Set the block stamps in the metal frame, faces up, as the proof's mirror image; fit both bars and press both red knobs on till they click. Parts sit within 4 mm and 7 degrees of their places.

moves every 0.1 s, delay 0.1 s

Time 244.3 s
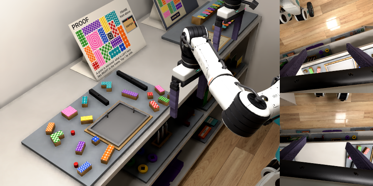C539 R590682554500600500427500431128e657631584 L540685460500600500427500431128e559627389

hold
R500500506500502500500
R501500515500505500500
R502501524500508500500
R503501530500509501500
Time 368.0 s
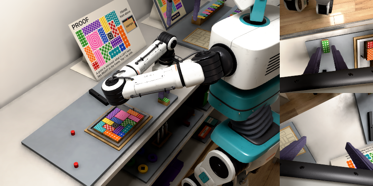C539 R550682607499600501407499463128e624633613 L526729529500600500438500421034e480676471

L501516500
L500518500
L500516500500500500479
L500510500
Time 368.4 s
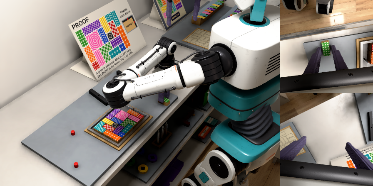C539 R550682607499600501407499463128e624633613 L526735529500600500439500421034e480678470

hold
L500501500
hold
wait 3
L500488500
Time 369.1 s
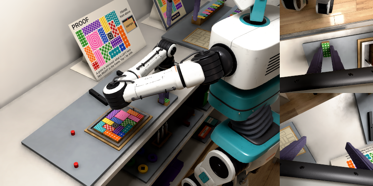C539 R550682607499600501407499463128e624633613 L526737529500600500439500421023e481679470

L498474499
L489470497
L478475493
L464483489499499500500
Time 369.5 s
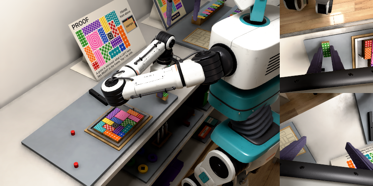C539 R551682608499600501407499463128e624633613 L523727528500600500439500421023e479675469

L453491486
L449496485
L449500485
L453503486500499501500
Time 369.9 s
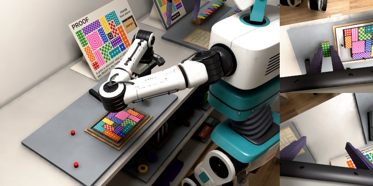C539 R550682607499600501407499463128e624633613 L502723522501600500440500420023e479667453

L459506487
L468509490500499501500
L477510493
L488506496
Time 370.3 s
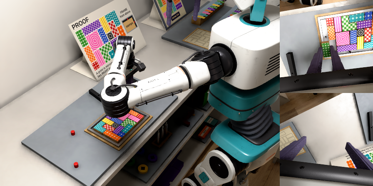C539 R550682607499600501407499463128e624633613 L486726517501600500441500419023e481663443

L496502499
hold
hold
L501504500
L501509501
